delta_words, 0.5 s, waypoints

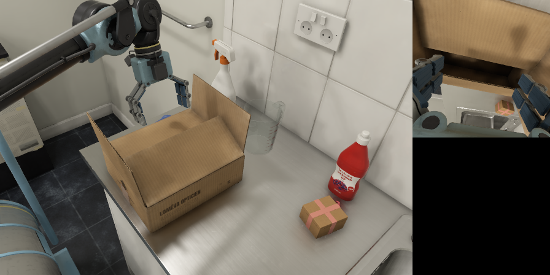R -108 523 690, 17 96 -23, 81 0 59, 120. Camera 733, 1 66 75, 100 -1 0

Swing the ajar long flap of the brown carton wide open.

R right 20 down 73 near 26 tipnear 5 tipright 4 close 1
